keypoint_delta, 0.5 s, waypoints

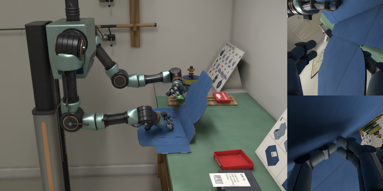R 120 646 1511, 53 47 70, -45 -54 71, 0, tips 0 -6 143, 12 11 147, -12 11 147. L 185 556 1601, 5 30 -95, 68 69 26, 73, tips 0 46 146, 12 -44 147, -12 -44 147. Base. Camera 664, -1 31 95, 100 2 0

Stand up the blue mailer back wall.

R497512497509520480485488521t500471507i500501500m500500500 L426505499516464493500537510t500495500i500499500m500499500 B500500500
